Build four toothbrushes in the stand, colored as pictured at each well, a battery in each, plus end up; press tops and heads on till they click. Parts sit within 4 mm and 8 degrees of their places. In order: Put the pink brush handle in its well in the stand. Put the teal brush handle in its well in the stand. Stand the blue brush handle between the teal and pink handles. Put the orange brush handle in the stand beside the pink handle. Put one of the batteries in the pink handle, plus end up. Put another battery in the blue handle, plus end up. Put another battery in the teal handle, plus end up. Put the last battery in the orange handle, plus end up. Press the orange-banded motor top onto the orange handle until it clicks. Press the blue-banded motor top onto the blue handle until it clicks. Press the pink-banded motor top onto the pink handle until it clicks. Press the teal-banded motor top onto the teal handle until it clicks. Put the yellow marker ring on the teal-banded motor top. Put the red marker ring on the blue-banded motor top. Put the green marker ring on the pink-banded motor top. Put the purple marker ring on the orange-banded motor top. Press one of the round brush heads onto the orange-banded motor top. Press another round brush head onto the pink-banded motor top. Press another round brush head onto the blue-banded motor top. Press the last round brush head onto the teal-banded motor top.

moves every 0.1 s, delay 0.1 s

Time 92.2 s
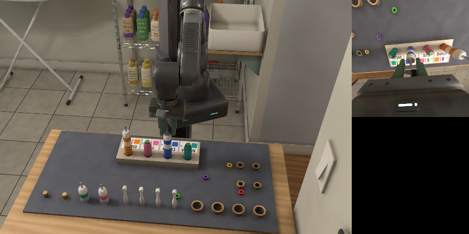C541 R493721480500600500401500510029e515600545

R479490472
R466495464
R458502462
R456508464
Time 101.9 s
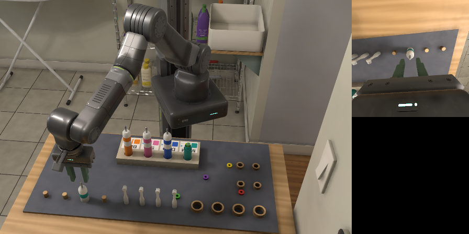C541 R426732439500600500401500510030e479632503

R501501501
R500511501
R500521502
R501521502
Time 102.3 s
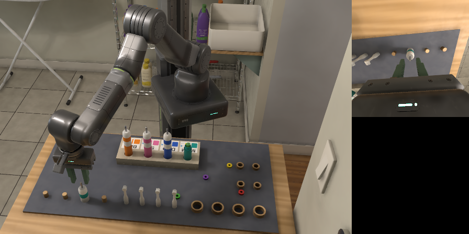C541 R426737440500600500401500510030e478634502

R501513501
R501505501
hold
hold
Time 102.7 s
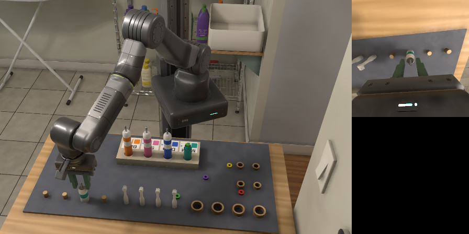C541 R426740439500600500401500510030e478635501

R501499501500500500470
hold
hold
R500499502
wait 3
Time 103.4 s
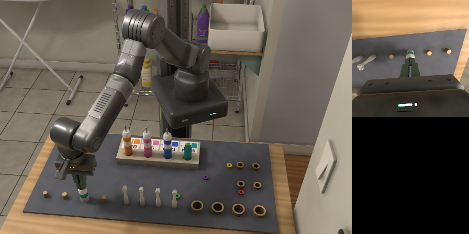C541 R426740440500600500401500510004e478635501

hold
R501497501
R501488501
R501476501
R504462503
R509454505
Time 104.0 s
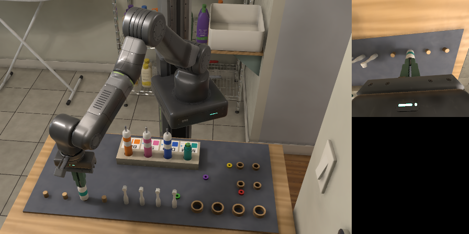C541 R426734440500600500401500510004e479631504

R522458511
R536469517
R546480521
R549487523
